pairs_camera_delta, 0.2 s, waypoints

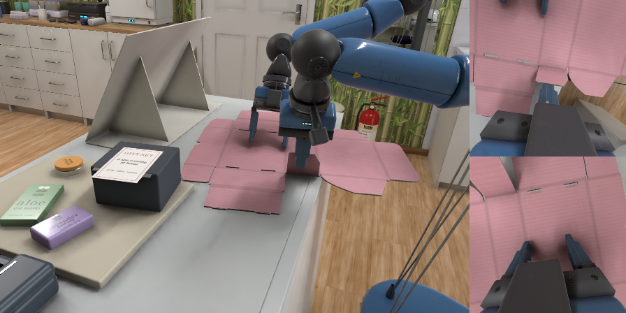R 81 -40 901, -15 99 -1, -99 -14 9, 70. L 130 5 728, 2 72 69, 99 9 -12, 0. Base. Camera 381, 3 -90 -44

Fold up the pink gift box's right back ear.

R: position x=+1 y=+12 z=+5 rotation rx=+0.4 ry=-0.2 rz=+0.8 grip=+1 | L: position x=+0 y=-13 z=+27 rotation rx=-0.3 ry=+3.5 rz=-2.3 | base forward=+0 left=+0 turn_left=+0.0
